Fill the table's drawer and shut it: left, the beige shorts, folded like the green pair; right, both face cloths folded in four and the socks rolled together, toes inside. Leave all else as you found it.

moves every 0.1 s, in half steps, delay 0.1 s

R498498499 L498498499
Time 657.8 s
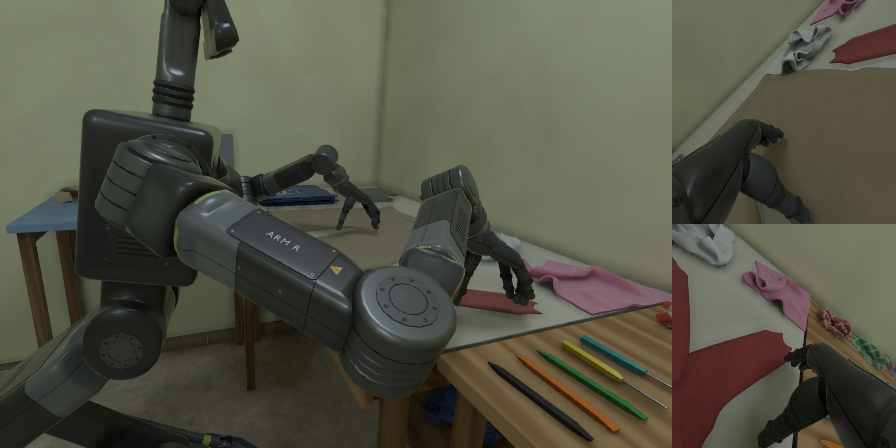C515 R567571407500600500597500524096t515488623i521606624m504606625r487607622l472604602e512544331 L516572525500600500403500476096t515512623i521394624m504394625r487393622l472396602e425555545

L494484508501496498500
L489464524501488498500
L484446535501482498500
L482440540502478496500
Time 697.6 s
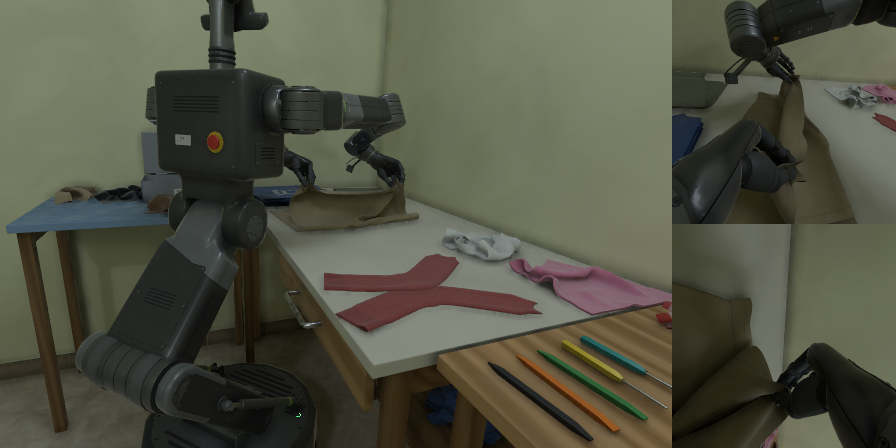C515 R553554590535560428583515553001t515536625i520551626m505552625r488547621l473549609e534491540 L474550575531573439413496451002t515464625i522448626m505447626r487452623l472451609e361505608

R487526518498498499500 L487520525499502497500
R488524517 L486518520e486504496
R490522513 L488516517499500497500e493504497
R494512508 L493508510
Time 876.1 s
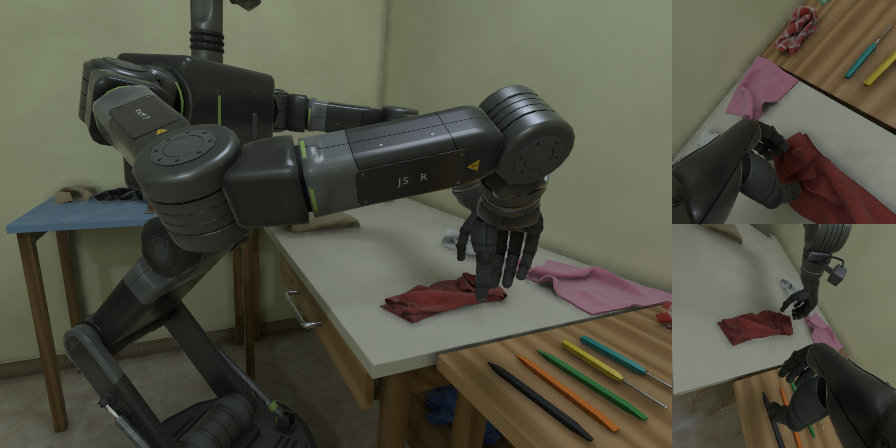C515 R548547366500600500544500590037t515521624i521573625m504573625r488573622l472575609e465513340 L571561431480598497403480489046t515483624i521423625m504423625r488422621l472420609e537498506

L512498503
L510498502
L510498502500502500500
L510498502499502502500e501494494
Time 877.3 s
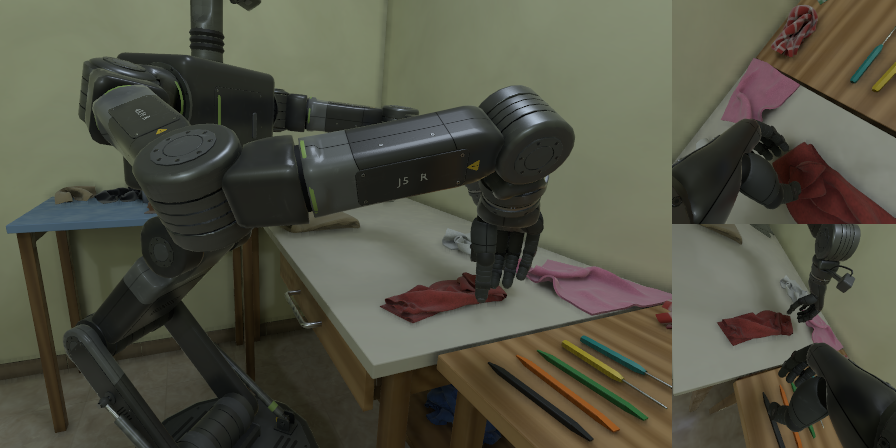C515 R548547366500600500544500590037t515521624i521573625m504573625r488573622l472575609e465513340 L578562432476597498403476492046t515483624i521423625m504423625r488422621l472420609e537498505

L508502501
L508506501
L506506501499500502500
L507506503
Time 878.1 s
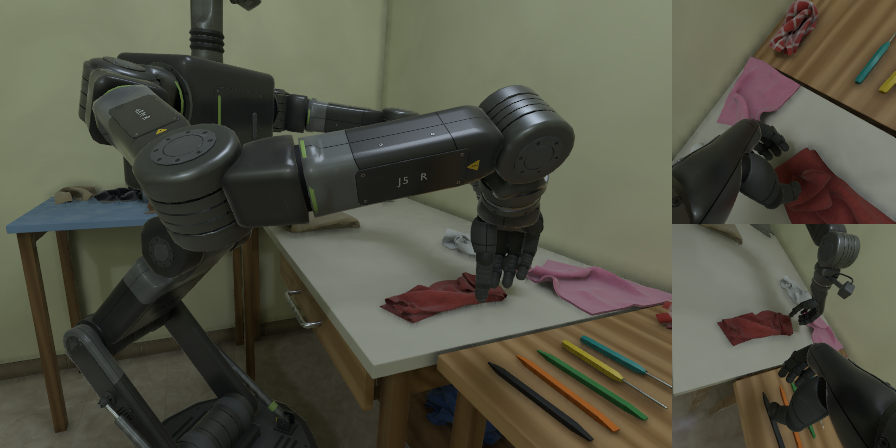C515 R548547366500600500544500590037t515521624i521573625m504573625r488573622l472575609e465513340 L582564432474597498404474493046t515483624i521423625m504423625r488422621l472420609e537499503

L502510501
L501510503499500502500
L501510503
L504508502
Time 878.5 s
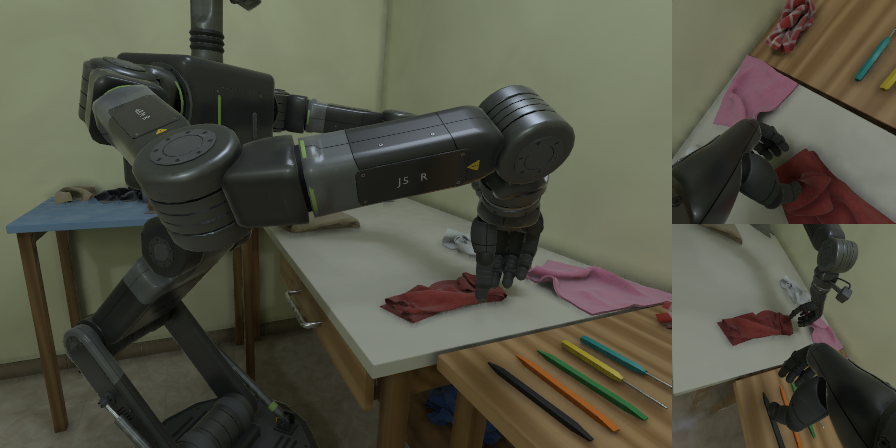C515 R548547366500600500544500590037t515521624i521573625m504573625r488573622l472575609e465513340 L583567432473596499404473494046t515483624i521423625m504423625r488422621l472420609e537501502

L502508501
L499510502
L497510501
L497510501
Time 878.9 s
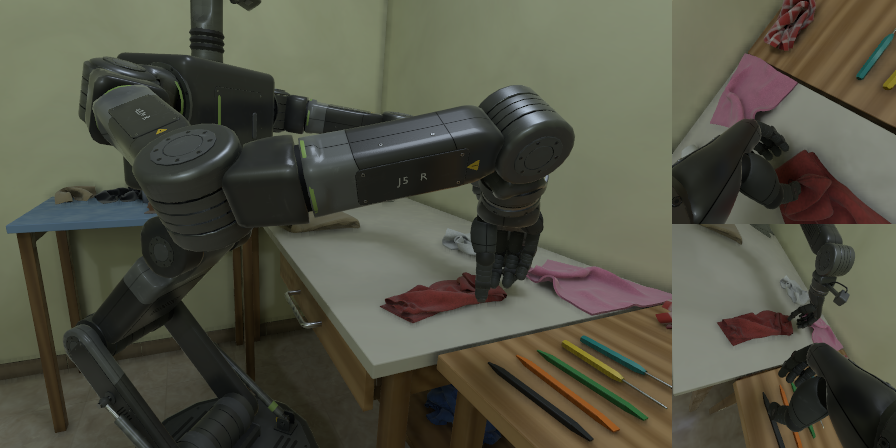C515 R548547366500600500544500590037t515521624i521573625m504573625r488573622l472575609e465513340 L583569432473596498404472494046t515483624i521423625m504423625r488422621l472420609e537502502

L497510501
L499510502
L499508502
L499508502
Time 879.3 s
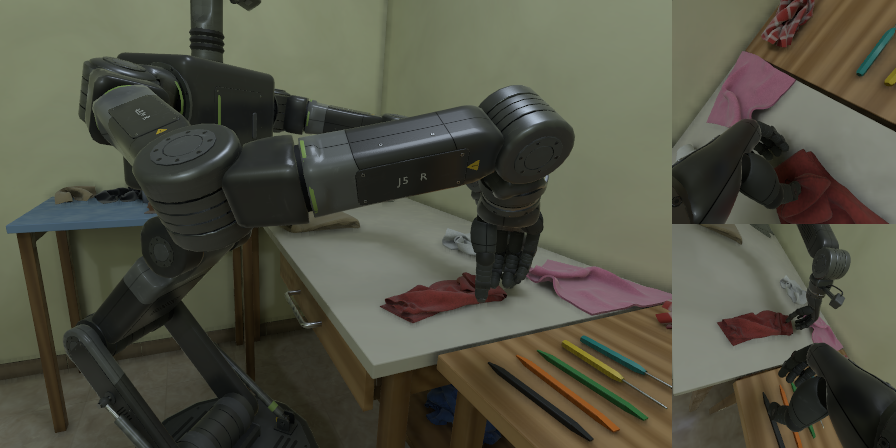C515 R548547366500600500544500590037t515521624i521573625m504573625r488573622l472575609e465513340 L583572432473596498404472494046t515483624i521423625m504423625r488422621l472420609e536504501

L497510501
L497510501
L497510501
L499508502
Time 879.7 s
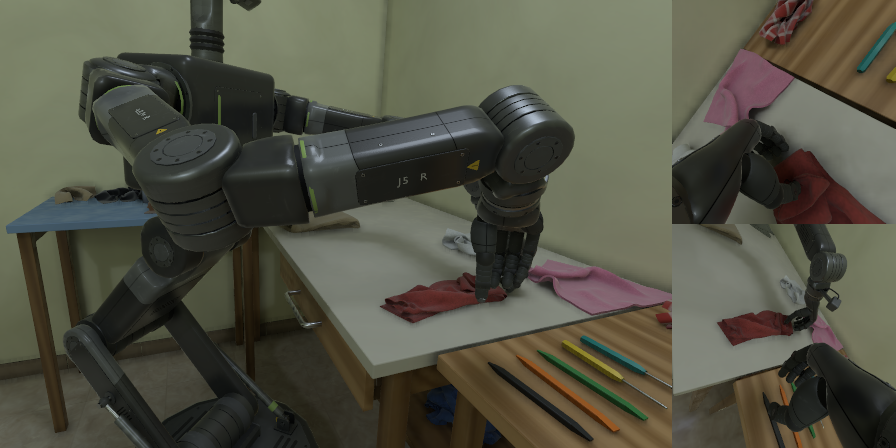C515 R548547366500600500544500590037t515521624i521573625m504573625r488573622l472575609e465513340 L583574432473596498404472494046t515483624i521423625m504423625r488422621l472420609e536505501

hold
L497500501
hold
hold
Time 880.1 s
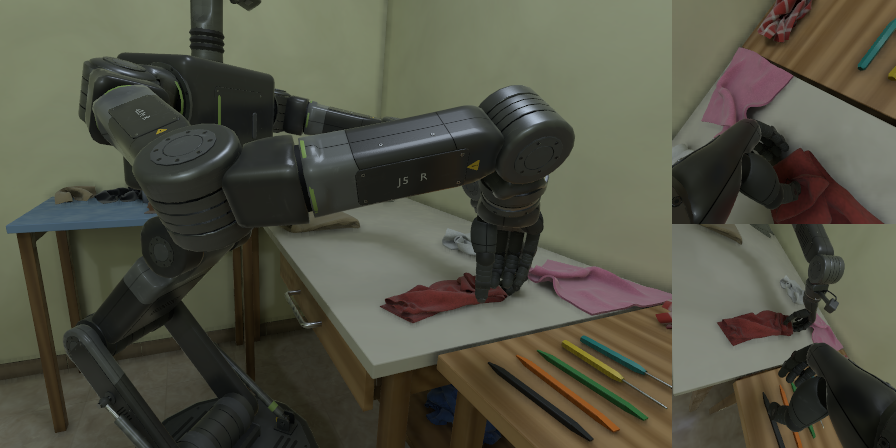C515 R548547366500600500544500590037t515521624i521573625m504573625r488573622l472575609e465513340 L583576432473596498404473494046t515484624i521423625m504423625r488422621l472420609e536506501

L499498502t500496500i500504500m500503500r500503500l500503500
Lt500495500i500505500m500504500r500504500l500505500
Lt500495500i500505500m500504500r500504500l500505500
Lt500495500i500505500m500504500r499504500l500505500
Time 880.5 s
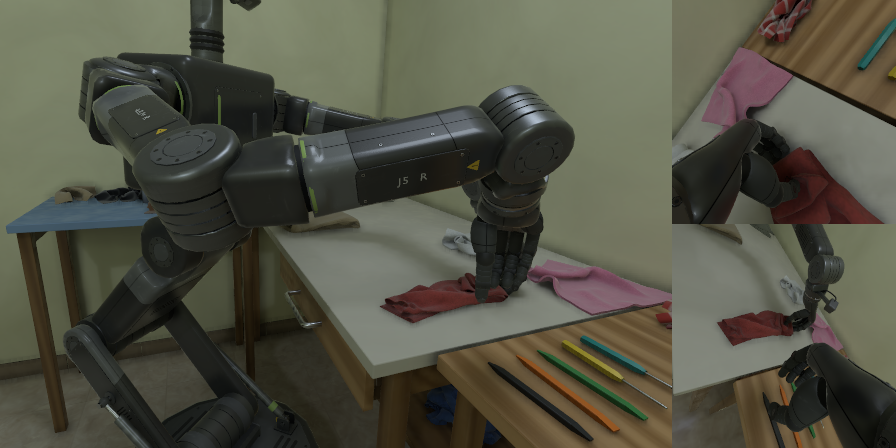C515 R548547366500600500544500590037t515521624i521573625m504573625r488573622l472575609e465513340 L583576432473596498404473494039t515480625i521427625m504426625r488425621l472424609e536506501

Lt500496500i500505500m500504501r499504500l500505500
Lt500496500i500505500m500504501r500504500l500505500
Lt500495500i500505500m500505500r500504500l500505500
L496498500t500495500i500506500m500506500r500504500l500505500
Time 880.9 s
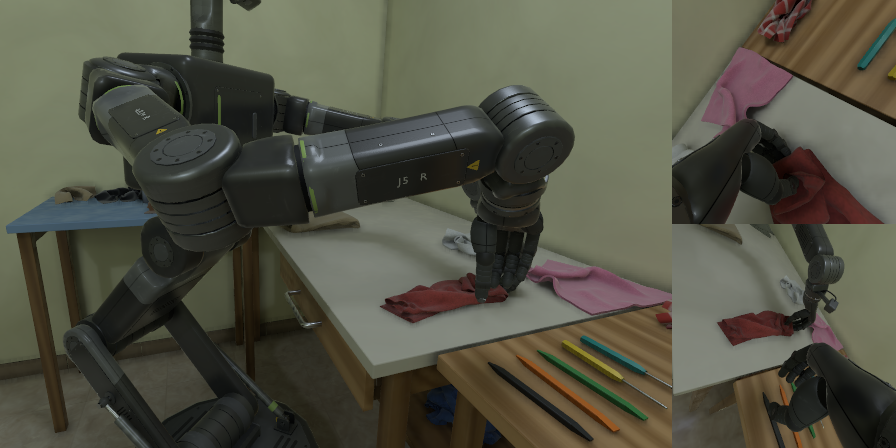C515 R548547366500600500544500590037t515521624i521573625m504573625r488573622l472575609e465513340 L583576432473596498404473494029t515476625i521433626m504431626r487430621l472430609e536506501

Lt500495500i500506500m500506500r500504500l500505500
L493498501t500495500i500506500m500505500r500504500l500505500
L493498501t500495500i500506500m500506500r500504500l500505500
L493500501t500494500i500506500m500506500r500504500l500505500
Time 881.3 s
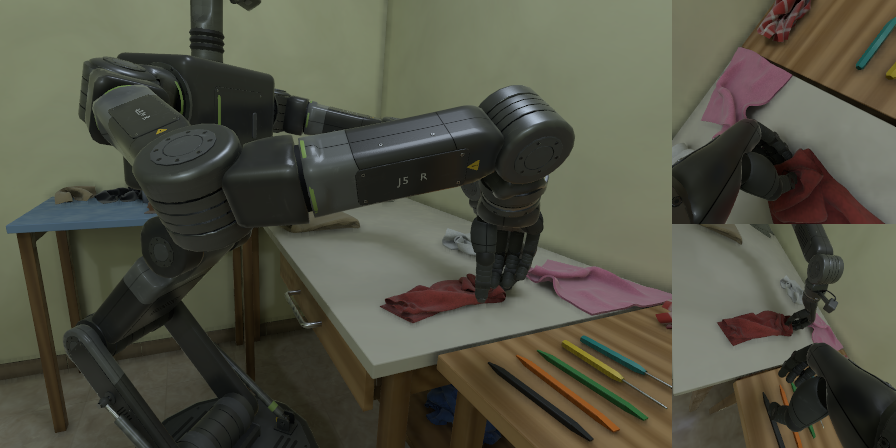C515 R548547366500600500544500590037t515521624i521573625m504573625r488573622l472575609e465513340 L582576432473596498404473494016t515470625i521440626m504438626r487435621l472437609e536506501

L493500501t500494500i500506500m500506500r500504500l500505500
L493500501t500493499i500507499m500506499r500504500l501505500
L493500501t500492499i500508499m500506499r500504500l501505500
L493500501t500492499i500508498m500506499r500504500l500505500
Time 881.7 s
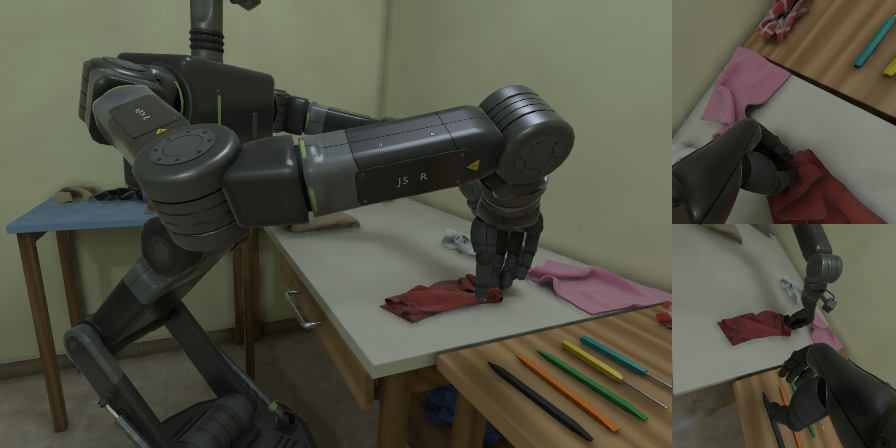C515 R548547366500600500544500590037t515521624i521573625m504573625r488573622l472575609e465513340 L581576432473596498404473494007t515466625i521446626m504444626r487441621l472443609e536506502

L493500501t500497499m500506499r500505500l500505500
L493500501i499503499m500507499r500505500l500505500e501494498
L492500503m500507499r500505500
L493498501t501485496i499506498m500503498r500508500
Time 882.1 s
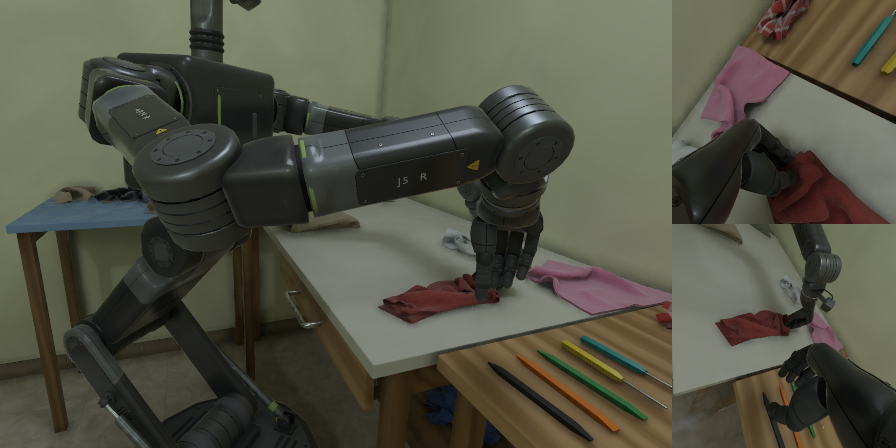C515 R548547366500600500544500590037t515521624i521573625m504573625r488573622l472575609e465513340 L580576432473596498404473494005t515469626i521448626m504449626r487446622l472450609e536505502

L493500501t502473491i499513495m500505496
L493500501t504462484i498518492m501508495
L493500501t504462483i498520491m501509495
Li497520491m501510495
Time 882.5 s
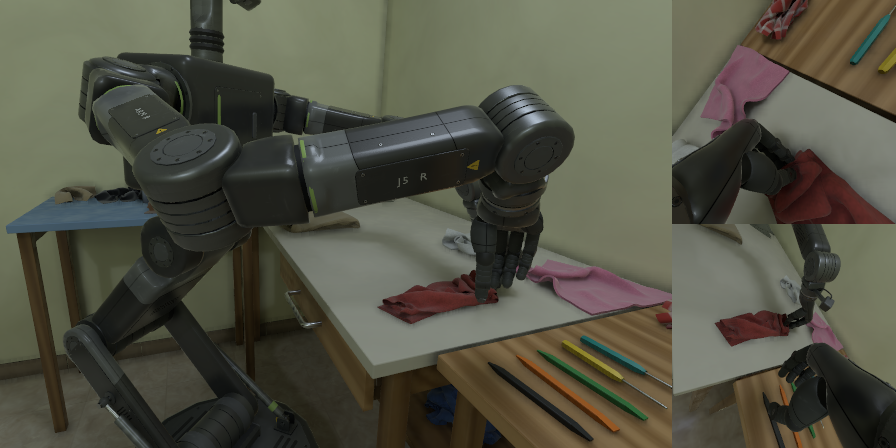C515 R548547366500600500544500590037t515521624i521573625m504573625r488573622l472575609e465513340 L579576432473596498404473494002t516465625i522448626m504448626r487452622l472451609e536505502

hold
Lt504463482i499521490
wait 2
L495492502501498494500m501511494
L495482502501498487500
L493476501501496483500
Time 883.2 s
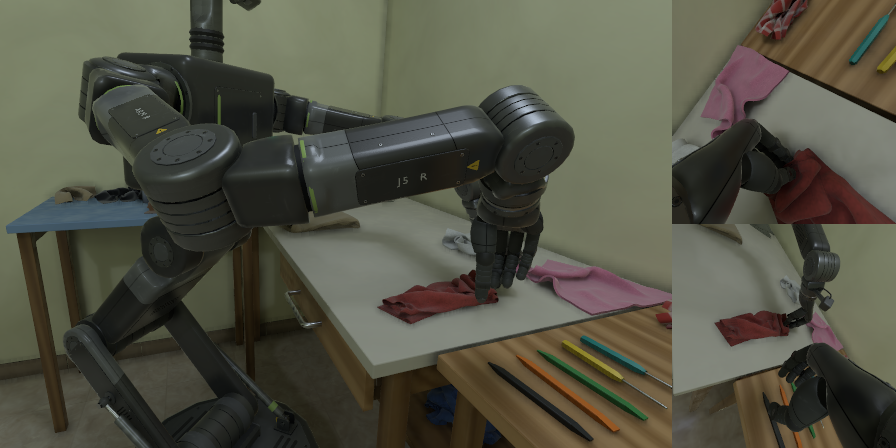C515 R548547366500600500544500590037t515521624i521573625m504573625r488573622l472575609e465513340 L579576432474597498404474494002t515464625i521447626m503448626r487452622l472451609e536505503

L493476501502496481500
L491476500502496481500
L491478500501496483500
L489478500501494478500
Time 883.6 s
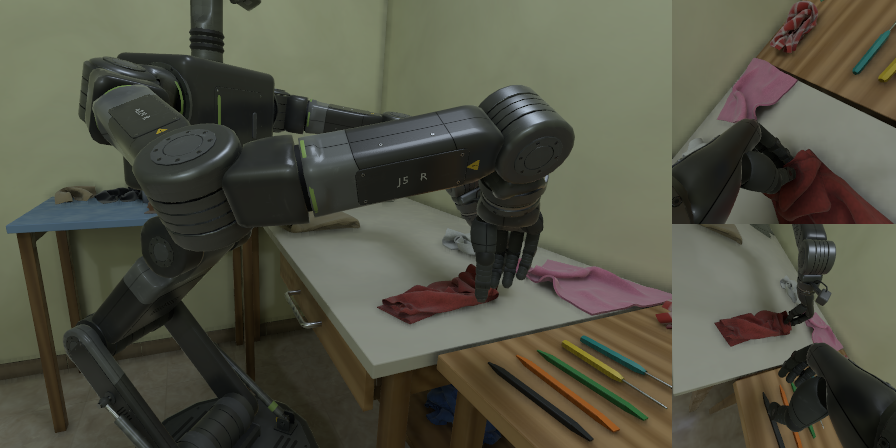C515 R548547366500600500544500590037t515521624i521573625m504573625r488573622l472575609e465513340 L578571432487599499401487491002t515464625i521447626m503448626r487453622l472451609e537502504

L487480500503494473500
L485480500505494469500
L483480499505494469500i498522490e501490483
L479482497504494471500
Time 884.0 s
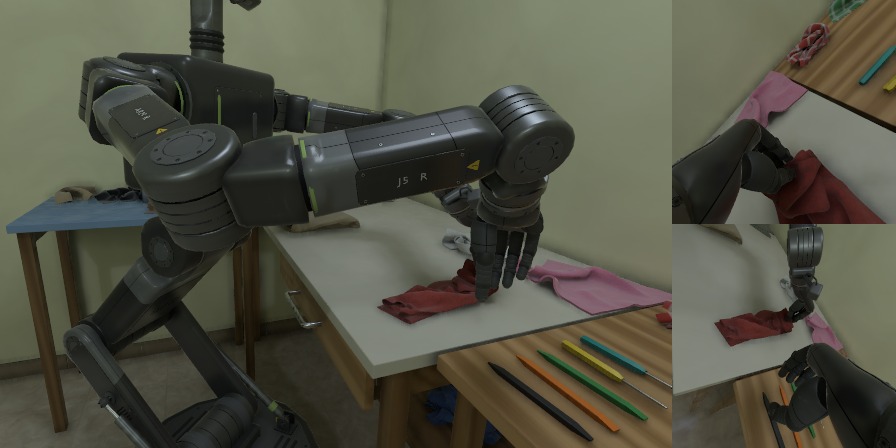C515 R548547366500600500544500590037t515521624i521573625m504573625r488573622l472575609e465513340 L576567431505600501401505487001t515464625i521447626m503448626r487453622l472451609e537501504

L477484496504494471500
L477484498505494469500t504464483
L477486498504494471500
hold
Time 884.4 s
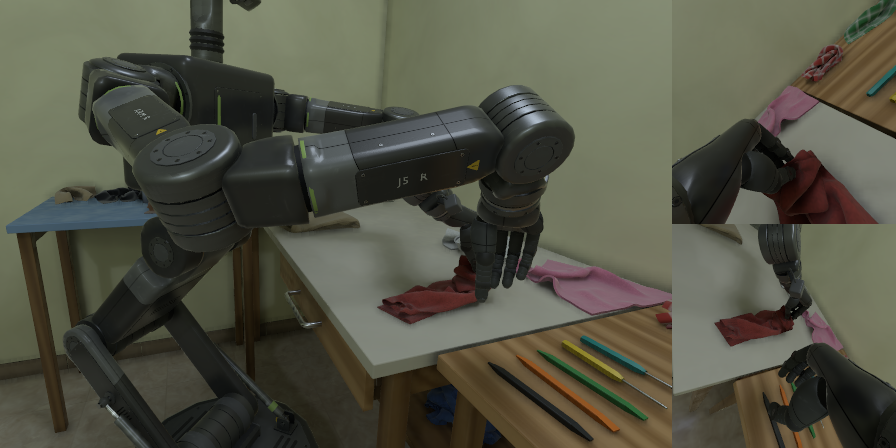C515 R548547366500600500544500590037t515521624i521573625m504573625r488573622l472575609e465513340 L573564431526597505405526483001t515463625i522446627m503448626r487453622l472451609e537500500

L494496499501498494500
hold
hold
hold
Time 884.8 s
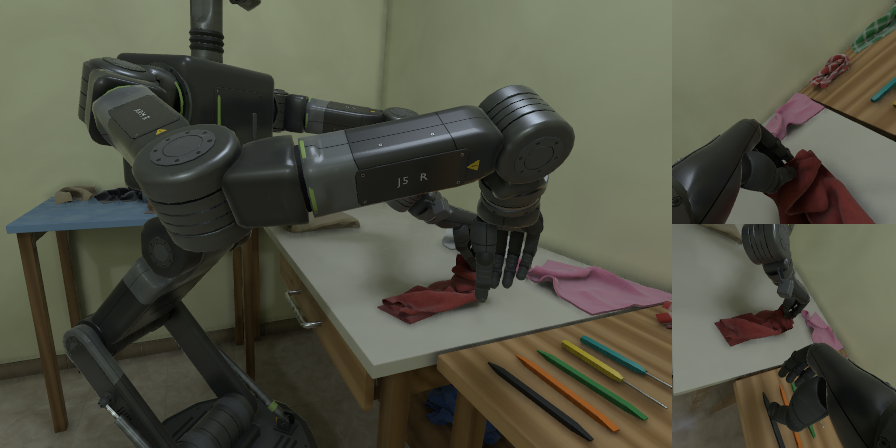C515 R548547366500600500544500590037t515521624i521573625m504573625r488573622l472575609e465513340 L572563430533594507408534482001t515463625i522446627m503448626r487453622l472451609e537501498

hold
hold
L500500504
hold
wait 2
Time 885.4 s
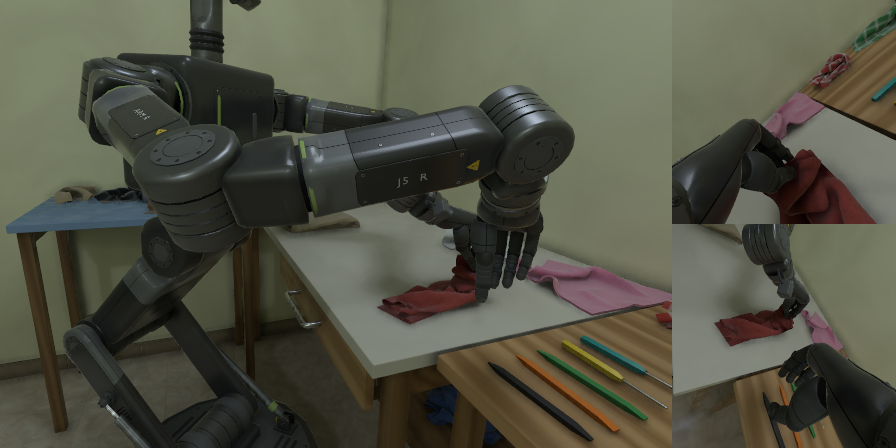C515 R548547366500600500544500590037t515521624i521573625m504573625r488573622l472575609e465513340 L572563431533594507408534482001t515463625i522446627m503448626r487453622l472451609e537501498

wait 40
L496498500501500498500
L489498500502498495500
L486498498502496490500
L486498498502496490500
L486500498502496490500
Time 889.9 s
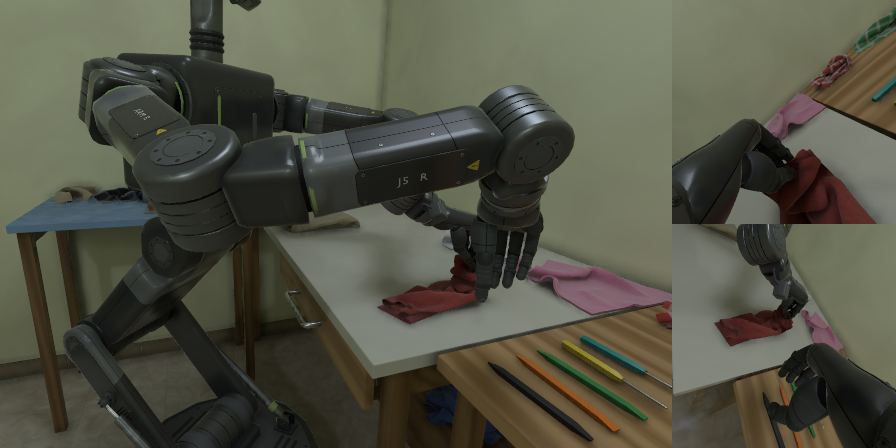C515 R548547366500600500544500590037t515521624i521573625m504573625r488573622l472575609e465513340 L570563430536593508409537481001t515463625i522446627m503448626r487453622l472451609e536501496

L486500498502496490500
L486500498502496490500e497502479
L486500498502496490500
L486500498502496490500
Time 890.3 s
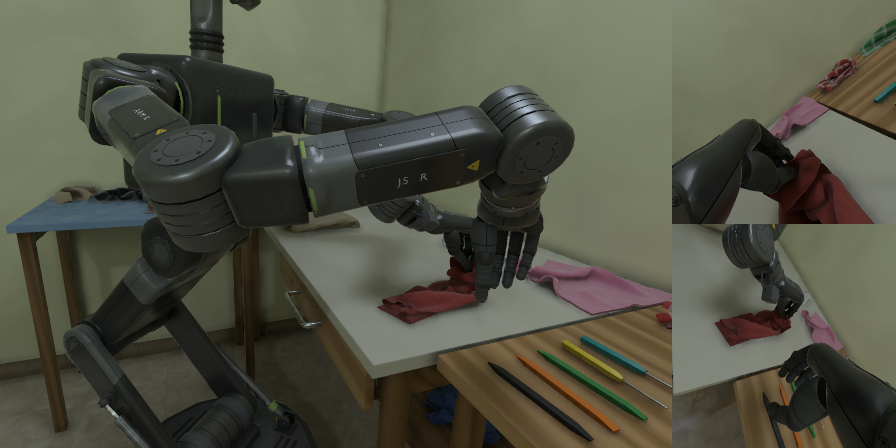C515 R548547366500600500544500590037t515521624i521573625m504573625r488573622l472575609e465513340 L568563430542590511412544479001t515463625i522446627m503448626r487452622l472451609e536503492

L485500500501496492500
L486500498501496492500
L487502499502496490500
L487502499502496490500
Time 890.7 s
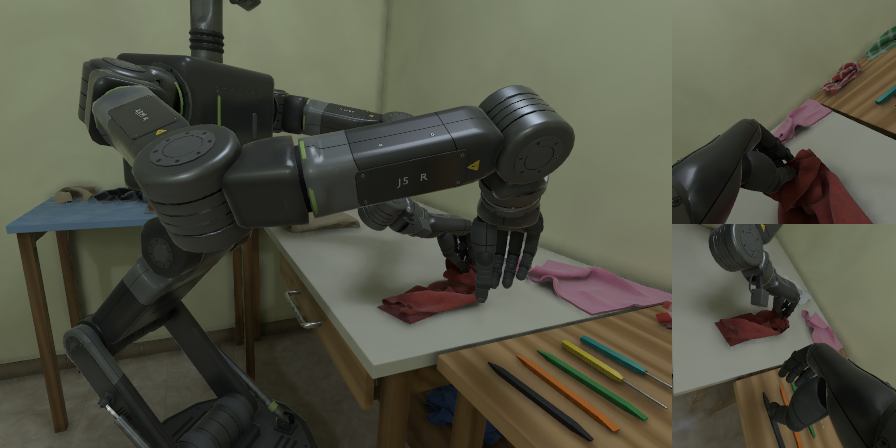C515 R548547366500600500544500590037t515521624i521573625m504573625r488573622l472575609e465513340 L565564429548587513416549478001t515463625i522446627m503448626r487452622l472451609e535504489

L487500500501496492500
L486500498501496494500
L486502498502496495500
L487504499502496495500
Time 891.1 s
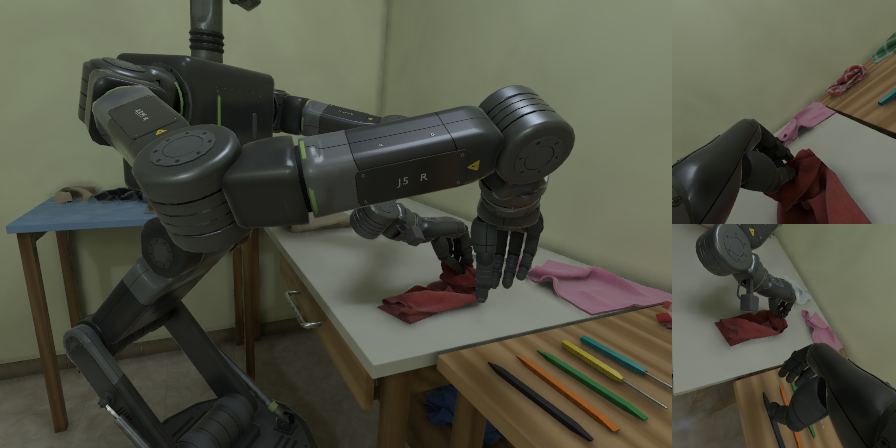C515 R548547366500600500544500590037t515521624i521573625m504573625r488573622l472575609e465513340 L563564428552584516420555476001t515463625i522445627m503447626r487452622l472451609e534506485

L487504499501496494500
L487504499501496494500e493498477
L487504499502496495500e493482468
L488502497502496495500e492474464
